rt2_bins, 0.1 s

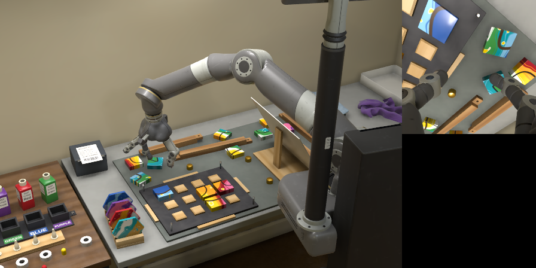R 636 423 113, 7 -7 -99, 74 68 0, 67, tips 0 -46 176, 30 125 157, 0 44 179, -30 125 157. Base. Camera -1204 769 1363, 82 -22 -52, -27 -96 -1

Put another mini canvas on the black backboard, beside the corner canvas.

0 145 126 127 124 124 153 142 128 128 128 128 128 128 128 128 128 128 128 128 128 128 128
